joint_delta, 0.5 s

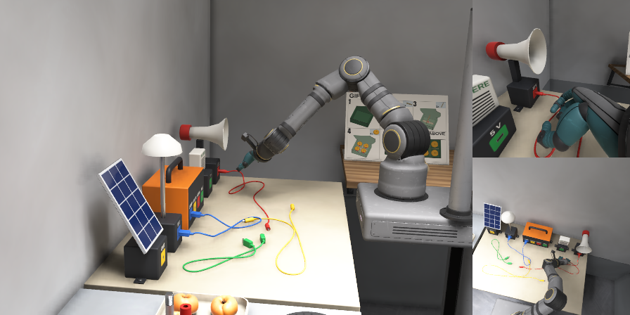R joints 54 46 49 112 59 -57 3, 558 -194 84, 70 -5 -72, -8 -100 0, 10, tips 15 23 90, 15 56 91, 5 36 63. Torso joints 528. Base. Camera 321 1572 579, 13 -96 -25, -99 -14 1

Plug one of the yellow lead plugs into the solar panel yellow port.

R500500500499500501500500t500499500i500500500m500500500 B502640500
